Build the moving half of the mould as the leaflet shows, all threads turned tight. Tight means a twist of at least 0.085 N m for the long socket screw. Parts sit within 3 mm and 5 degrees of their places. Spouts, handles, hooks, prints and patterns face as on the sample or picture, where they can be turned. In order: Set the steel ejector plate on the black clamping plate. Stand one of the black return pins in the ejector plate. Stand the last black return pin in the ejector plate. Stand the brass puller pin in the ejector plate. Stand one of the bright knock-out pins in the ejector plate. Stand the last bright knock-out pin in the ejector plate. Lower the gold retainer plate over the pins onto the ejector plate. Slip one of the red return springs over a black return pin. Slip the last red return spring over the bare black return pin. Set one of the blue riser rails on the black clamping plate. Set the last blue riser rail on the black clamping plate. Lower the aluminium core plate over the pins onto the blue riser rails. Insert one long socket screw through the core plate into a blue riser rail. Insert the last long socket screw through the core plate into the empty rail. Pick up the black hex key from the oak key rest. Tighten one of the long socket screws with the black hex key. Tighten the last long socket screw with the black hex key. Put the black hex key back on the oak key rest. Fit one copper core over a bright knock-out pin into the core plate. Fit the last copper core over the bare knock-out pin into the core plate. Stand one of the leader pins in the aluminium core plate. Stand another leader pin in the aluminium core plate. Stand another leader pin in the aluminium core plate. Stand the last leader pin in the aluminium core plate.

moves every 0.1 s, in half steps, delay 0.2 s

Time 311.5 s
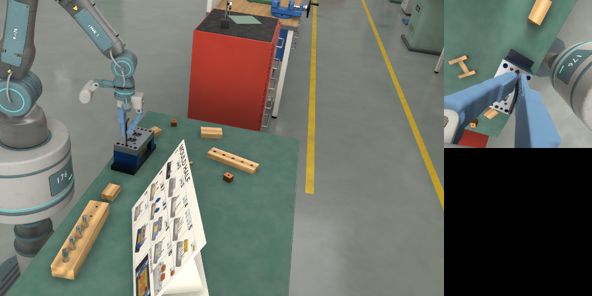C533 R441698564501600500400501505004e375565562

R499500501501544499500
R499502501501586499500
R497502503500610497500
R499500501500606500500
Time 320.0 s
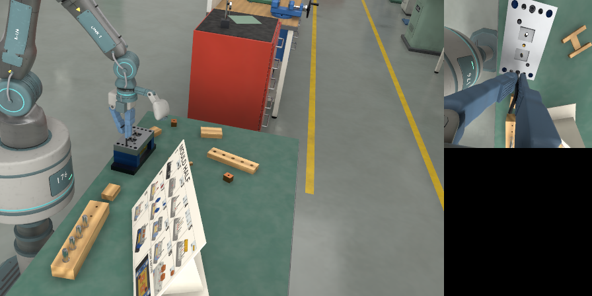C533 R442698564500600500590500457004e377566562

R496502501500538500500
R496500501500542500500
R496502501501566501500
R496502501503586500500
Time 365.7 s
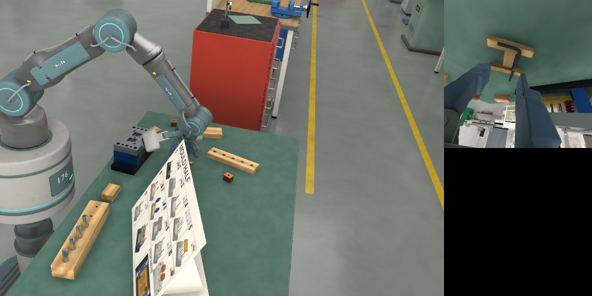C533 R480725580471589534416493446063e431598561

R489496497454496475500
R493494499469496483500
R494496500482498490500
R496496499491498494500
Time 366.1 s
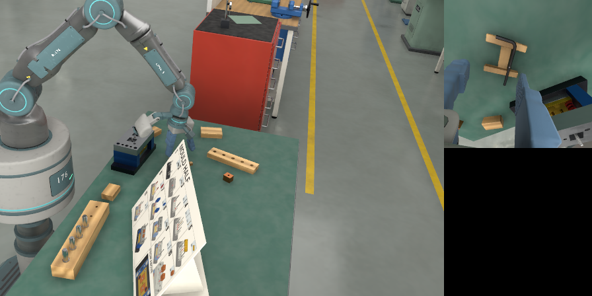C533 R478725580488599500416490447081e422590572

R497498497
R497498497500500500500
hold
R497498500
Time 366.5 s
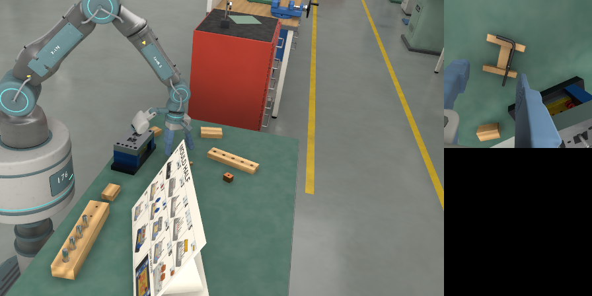C533 R478724580492599494416490447081e422589573

hold
hold
R496498499
hold
hold
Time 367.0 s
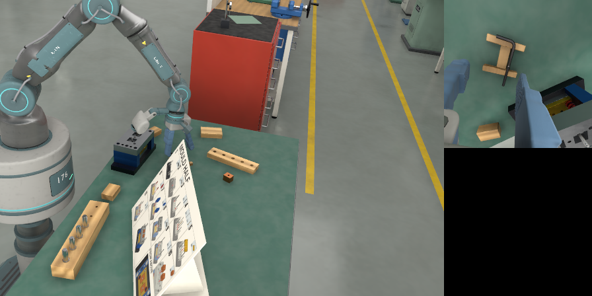C533 R478724581491599495416490447081e422589573

hold
R496506499
R496518499
R497530500
R499532499
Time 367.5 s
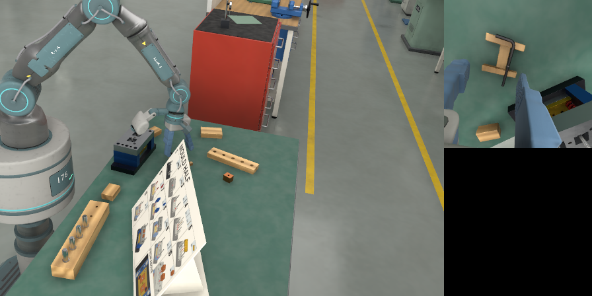C533 R477726580491599495416489447081e422590573

R499524499
R497514497
hold
hold
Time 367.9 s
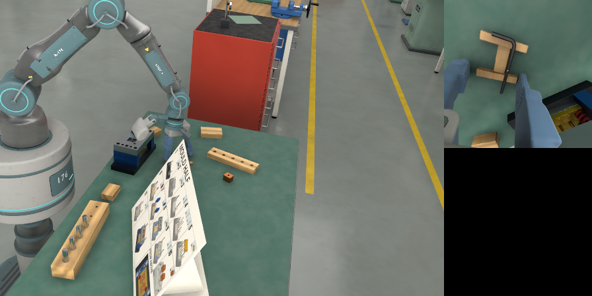C533 R477732581491599495416489447081e426593574

R499498499500500500460
R499498499500500500460
R499498499500500500460
hold
R497498500500500500490
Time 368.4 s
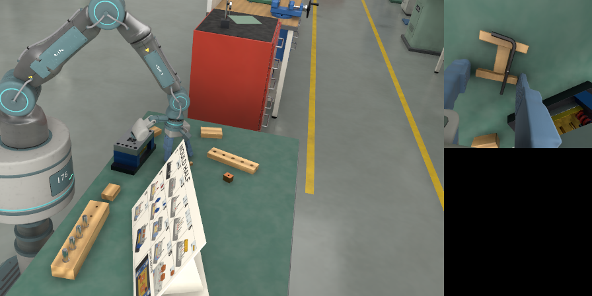C533 R477732581491599494416489447069e426593574

R496498499500500500490
R496498499500500500490
hold
R499498499
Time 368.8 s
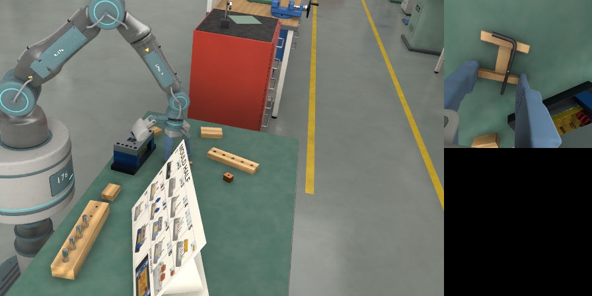C533 R477732581491599495416490447069e425593574

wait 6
R500498497
hold
hold
hold
R497490500
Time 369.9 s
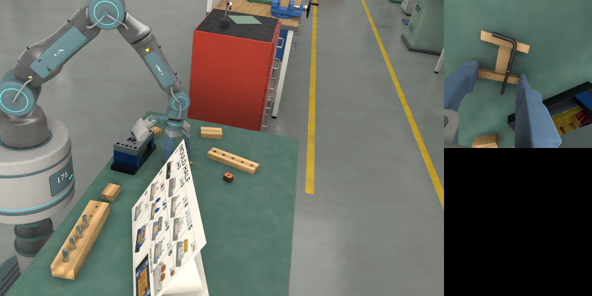C533 R478732580491599495416490447069e426593574

R497482500500502500500
R499476499500508500500
R500476497500516500500
R504482496500528500500
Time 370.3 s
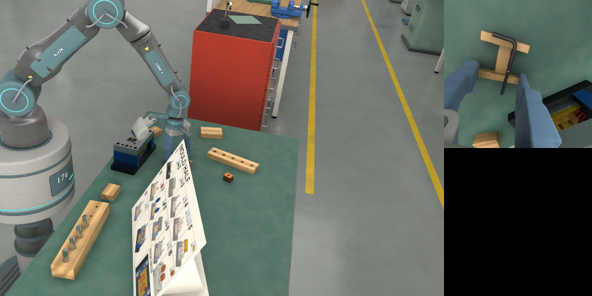C533 R478729581491599495415490449069e424592574

R507492496500538500500
R508498494500546500500
R508498494500548500500
R506496494501550499500
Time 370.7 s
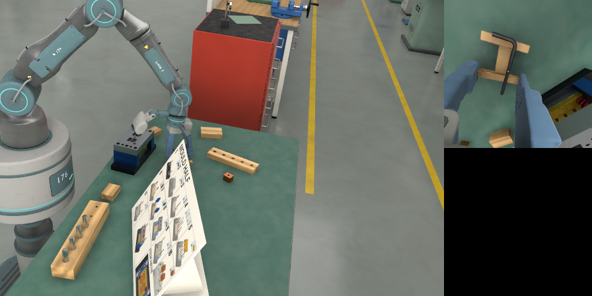C533 R479728580490599497405489471069e425592572

R506496494501550499500
R508498494501550499500
R508498494500550500500
R508498494500550500500
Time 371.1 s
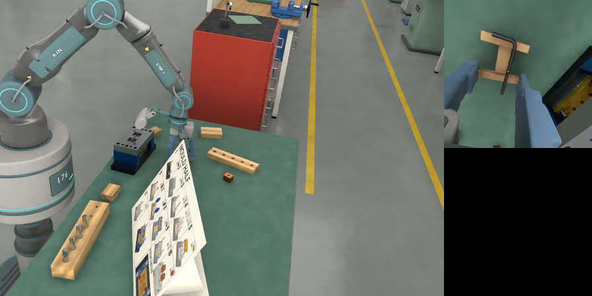C533 R481727579490599501401490506069e425592570

R508496494500550500500
R508498494501550499500
R508498494501550499500
R507498496500550500500
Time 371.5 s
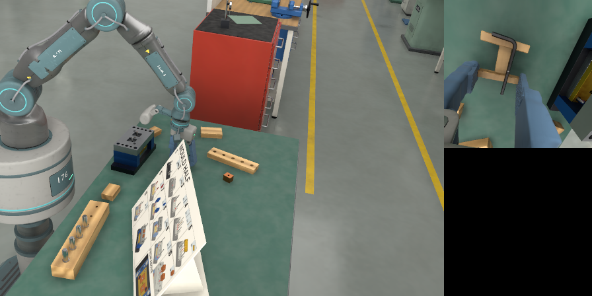C533 R483728578491599505409489540069e426593569

R508496494500550500500
R508496494500548500500
R508498494501546499500
R507502496501540499500
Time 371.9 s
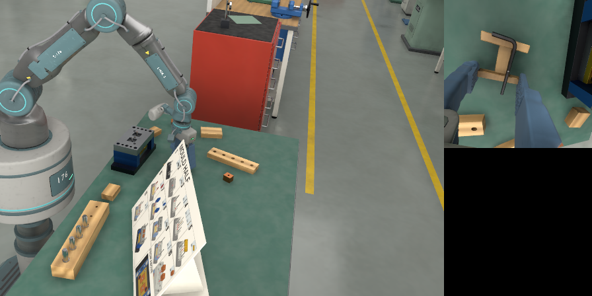C533 R485728577493599508429489569069e427593567

R504506496499530499500
R500510497500518500500
R499514499500508500500
hold
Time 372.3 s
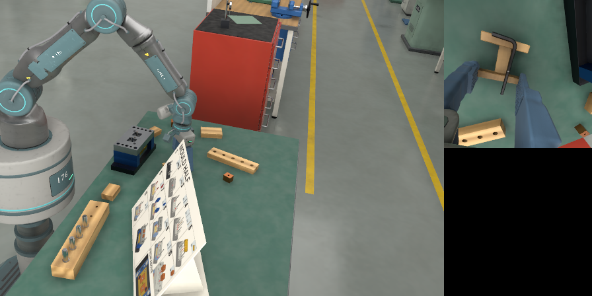C533 R487729577495599510446489583069e427594566

R499502499
hold
hold
hold
R499500499500502500500
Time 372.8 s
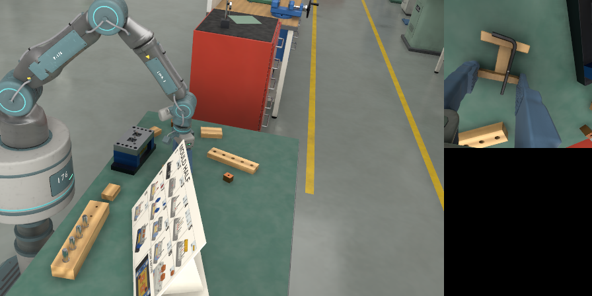C533 R487731577495599510446489584069e428595566

R499502499
R499504499
R497502500
R496502499
hold
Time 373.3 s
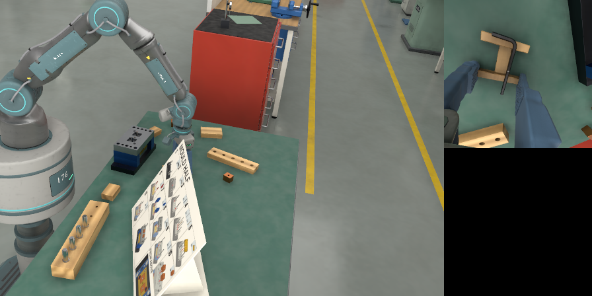C533 R487732577495599510447489584069e429595566

R499496499
hold
hold
hold
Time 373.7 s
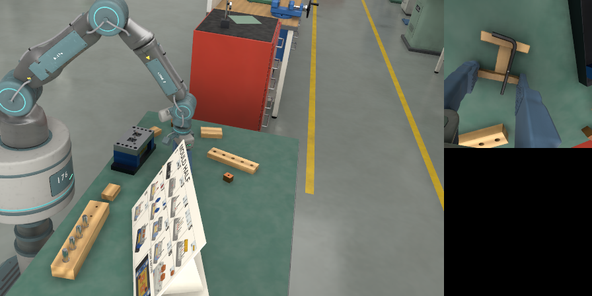C533 R487732577495599510447489584069e429595566

hold
R497498500
R497498500500500500510
R496498499500500500507
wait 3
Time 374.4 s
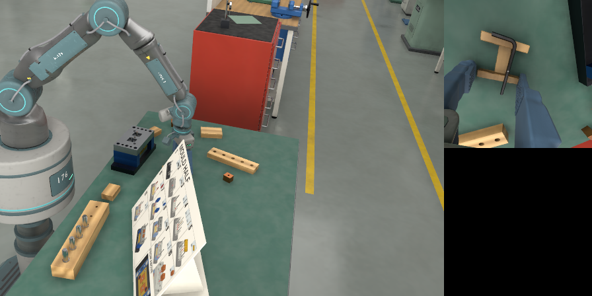C533 R487732577495599510447489584076e429595566

hold
R499482499
R501466499500498500500
R514454494499496499500
R537454485499490499467
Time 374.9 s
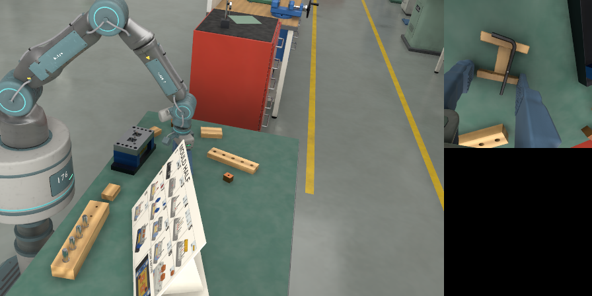C533 R487730576495599510447489584076e427594566

R575466472499482499500
R607482459500474500500
R627492453499470499500
R632492450497468497500
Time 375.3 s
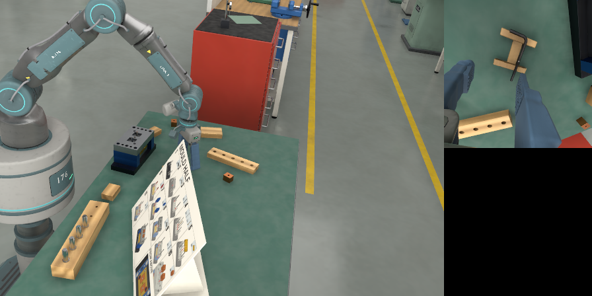C533 R497722573495600508440490579059e431598564

R620490455497470497500
R603492461497474497500
R573494471499482496500
R544496484500488497500
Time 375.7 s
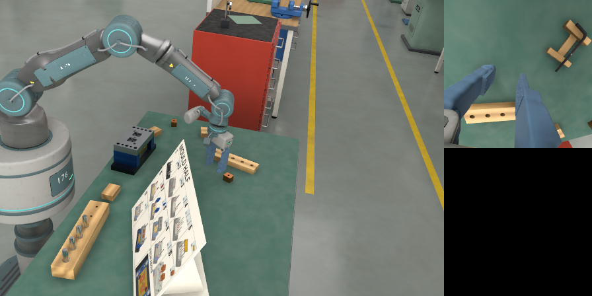C533 R523721564493600506424491565043e444616560

R515496493
R503498497
hold
hold
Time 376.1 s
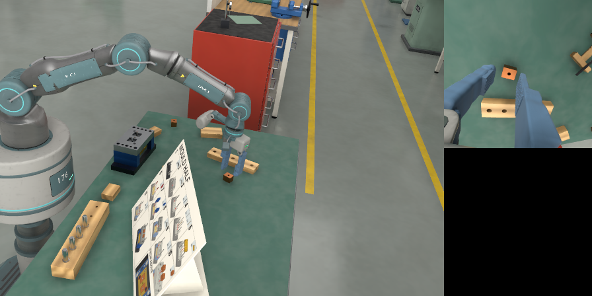C533 R531721561493600506420491559043e447622559

R500508500
R500520500499502499500
R499532501
R497534500
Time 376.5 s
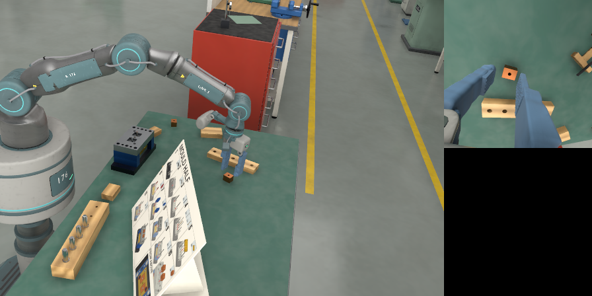C533 R531722561494600505420492559043e447623559

R496526499
R497514497
hold
hold
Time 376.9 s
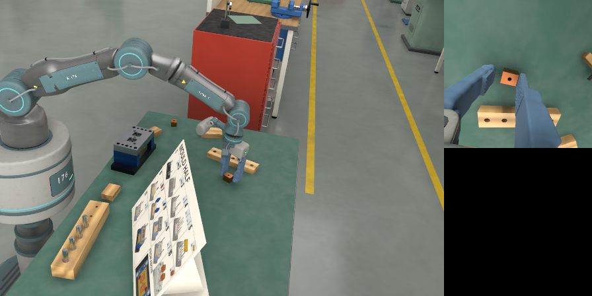C533 R531728561494600505420492560043e448625559

R497498500501500499460
R497498500500500500460
R497496500500500500460
R497496500500500500460
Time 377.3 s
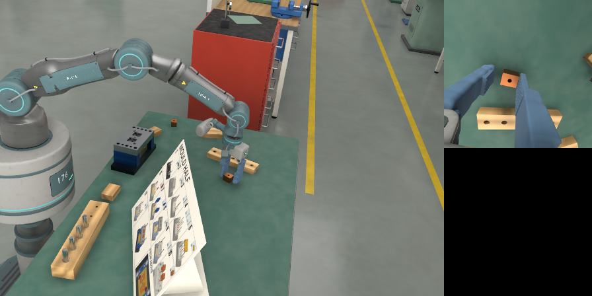C533 R531729561495600505420493560043e448625559

hold
hold
hold
hold
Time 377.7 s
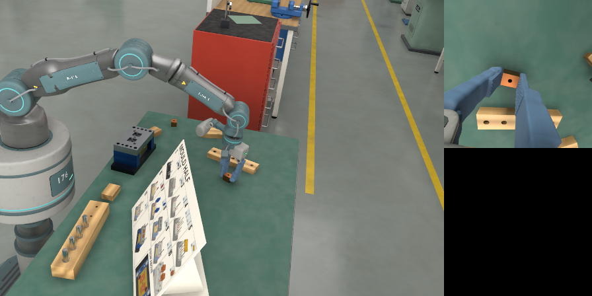C533 R531729561494600505420492560029e448625559

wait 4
R494486500
R490478502
R472472506500496500500
R448474513500494500500
R420468522500490500500
R396460529500488500500
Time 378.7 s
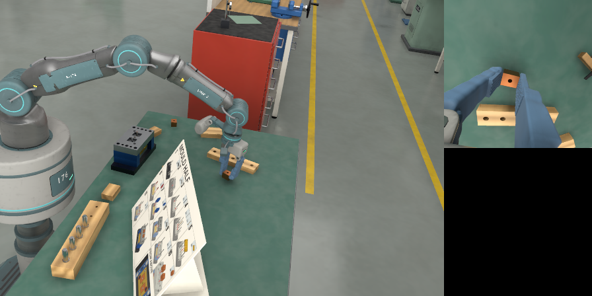C533 R528726562494600505419492558029e445618560

R380456534501486501500
R375456534500486503500
R375456534500484503500
R376456535500484503500
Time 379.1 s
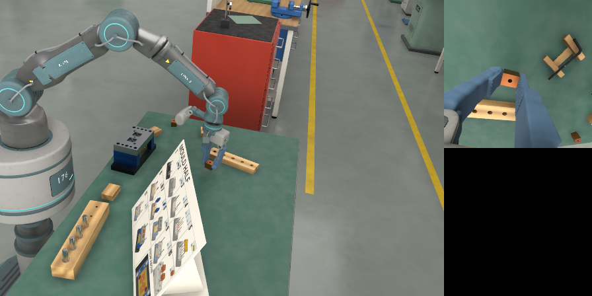C533 R507719568495600505414493551029e431598564

R376456533500484503500
R375456534500486503500
R375456534501486501500
R376454535501484501500
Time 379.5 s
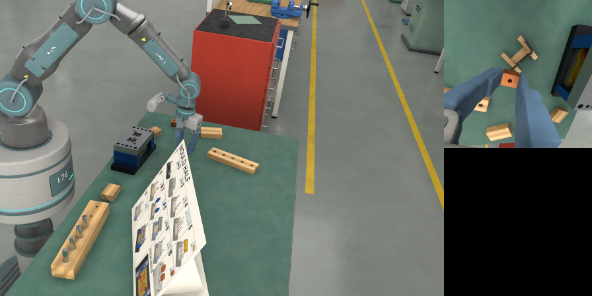C533 R483711575494600503409493542029e413582567

R377456534500484503500
R383458534500486503500
R399464529500488503500
R418474524500490503500
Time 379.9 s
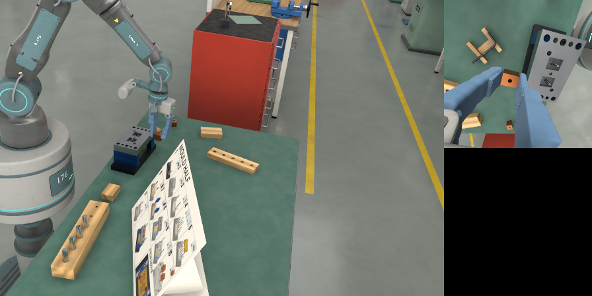C533 R458703582494600503406493532029e393571569

R448492513
R473508505501496501500
R490510502501498501500
hold
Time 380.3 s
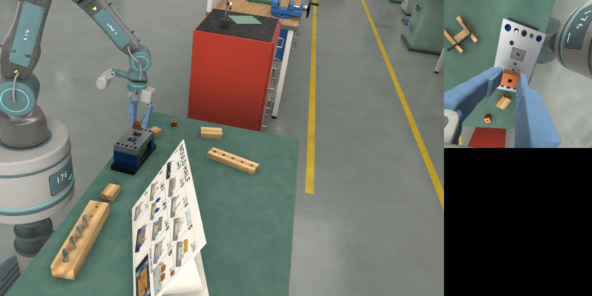C533 R443700586493600502404493527029e384568569

hold
hold
hold
R501498499
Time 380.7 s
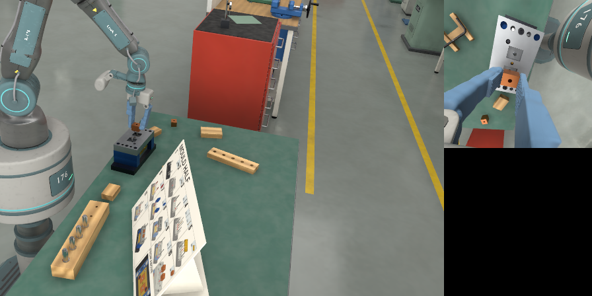C533 R443701586492600502404492526029e385568569

R501502499503500500500
R501506499
R499506499503500500500
R497506500503500500500
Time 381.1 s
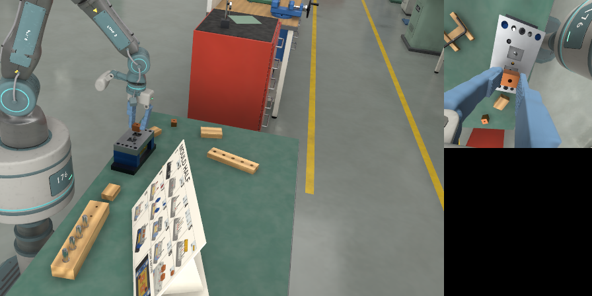C533 R444702586492600504404492526029e386568569

R496508499
R499508499503500500500
R497512500
R497516500503502503500
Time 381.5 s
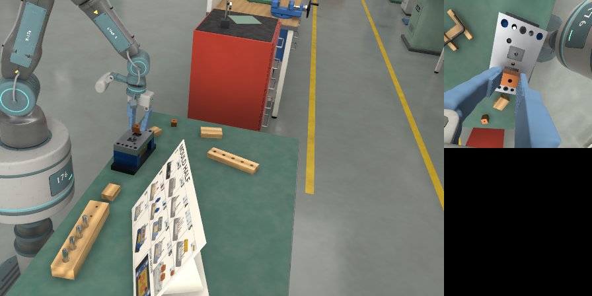C533 R444703586493600505404492526029e387569569

R496520499
R497498500501500501500
hold
R497496500
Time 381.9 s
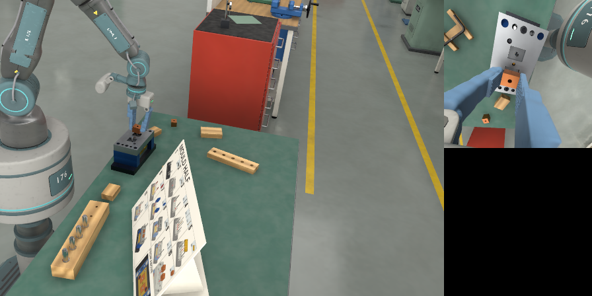C533 R444703586492600506404491526029e387569568

hold
hold
hold
R496496499
R496496499497500500500
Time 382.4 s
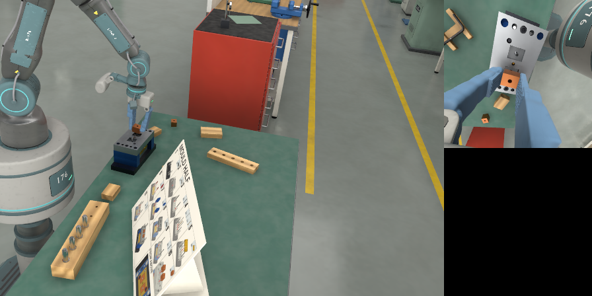C533 R444703586492599506404491526029e387569568

R496498499
R497498500496500499500
R497500497
R497498497496502499500
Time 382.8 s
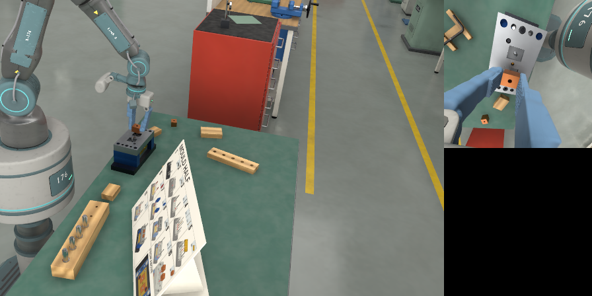C533 R443703586492600504404491526029e387569569

R497500497
R497504500499500499500
R497508500
R496496499
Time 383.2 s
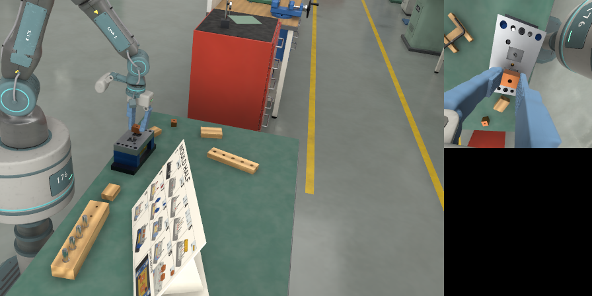C533 R443703586493600502404493527029e386568569

R496496499
hold
hold
hold
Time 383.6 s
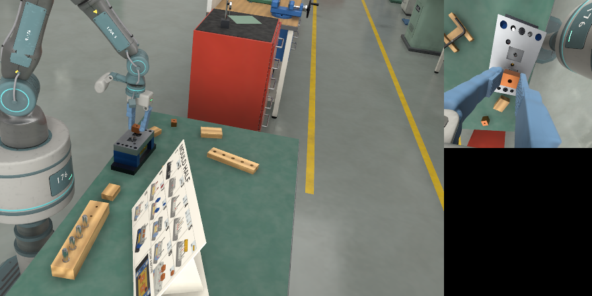C533 R443703586493600503404493527029e386568569

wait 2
R499498499
R500500500
hold
R497500500
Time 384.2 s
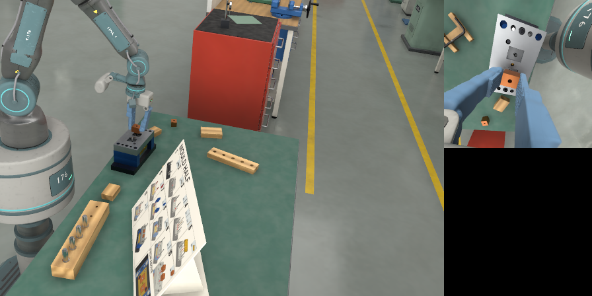C533 R443703586493600503404493527029e386568569

R496500499
R494500497
R496500496
hold
R500500497
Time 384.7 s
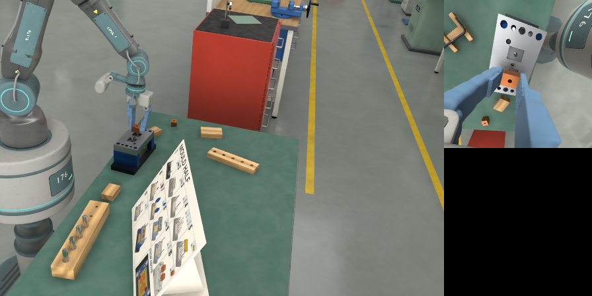C533 R443703586494600503404493527029e386568569

R501498499
R500500500
R499500501
R496498501
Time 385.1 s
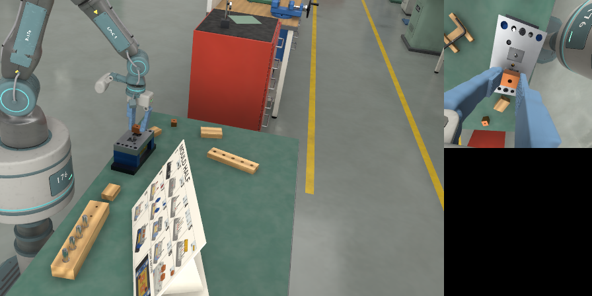C533 R444703586493600503404493527029e387569569

R494496503
R494498500
R494500497
R496500496
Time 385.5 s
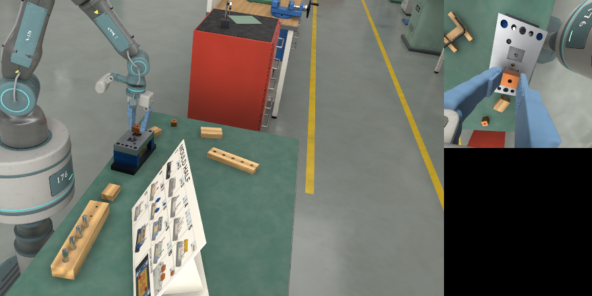C533 R443703586493600503404493527029e387569569

R497500497
hold
hold
hold
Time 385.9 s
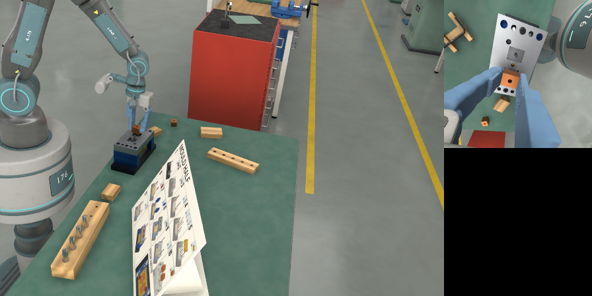C533 R443704586493600503404493527029e387569569

hold
R497502500
R499504499
R497508497
R496508499
R497508500
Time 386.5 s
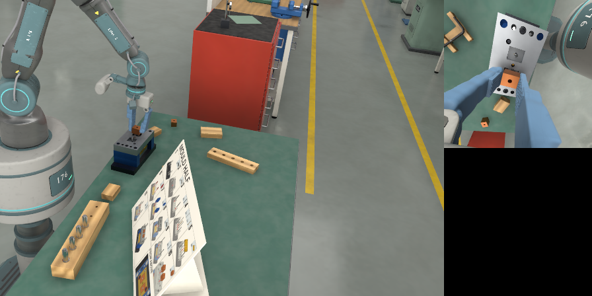C533 R443705586493600503404493527029e388569569

R497508500
R497510500
R499496499
hold
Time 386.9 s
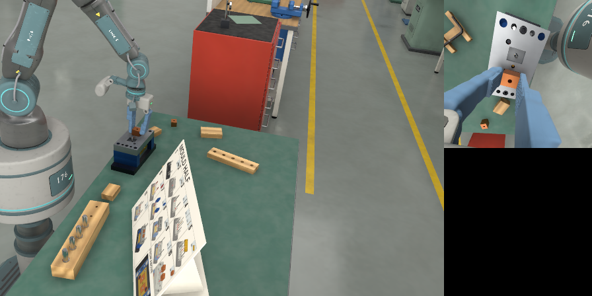C533 R443706586494600502404494527029e389569570

hold
R496498499
hold
hold
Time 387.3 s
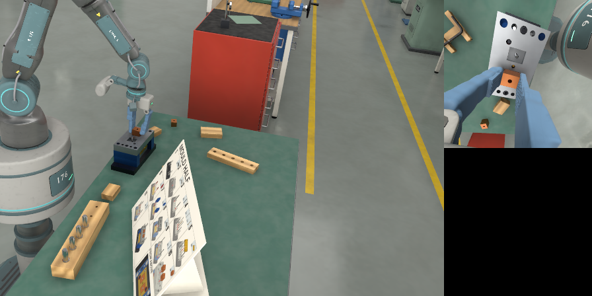C533 R444706586493600503404493527029e389569570

hold
hold
R497498500
R496500499
hold
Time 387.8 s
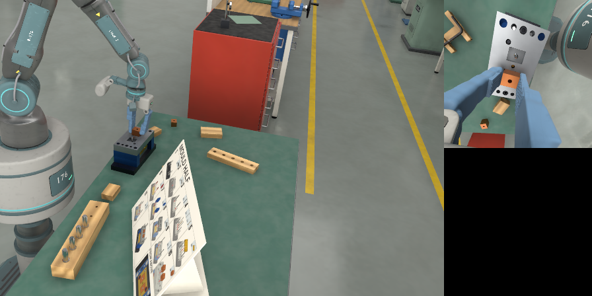C533 R443706586493600503404493527029e389569570

hold
R497500497
hold
R499500499
R500500500
R499500501
hold
